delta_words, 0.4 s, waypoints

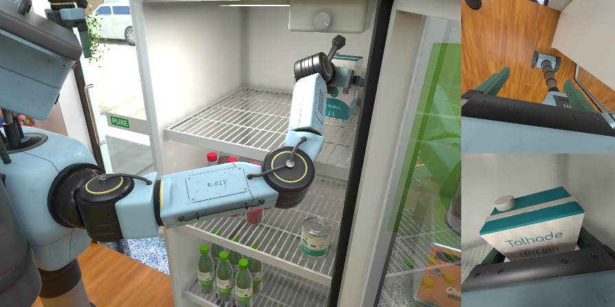R 310 238 924, 58 31 75, 79 0 -61, 110. L -475 155 1002, 0 100 0, 87 0 -48, 110. Camera 1774, -1 45 89, 100 2 0

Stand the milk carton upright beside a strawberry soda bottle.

R right 0 tipaway 0 close 28 L right 0
